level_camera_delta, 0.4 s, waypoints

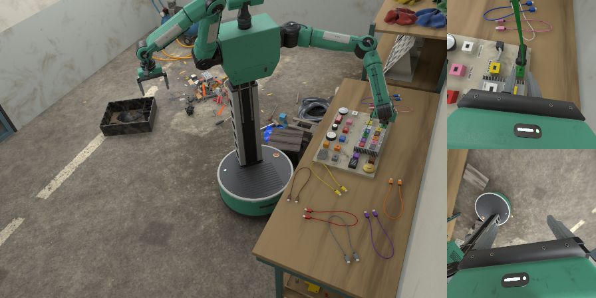R -450 962 1487, 0 100 0, -96 0 -28, 110. L 730 1351 1571, 34 73 60, 87 0 -49, 24. Base. Camera 1471, -8 68 73, 99 12 0

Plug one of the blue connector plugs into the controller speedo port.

R500499502500500500500 L506406530469539526500 B500500500
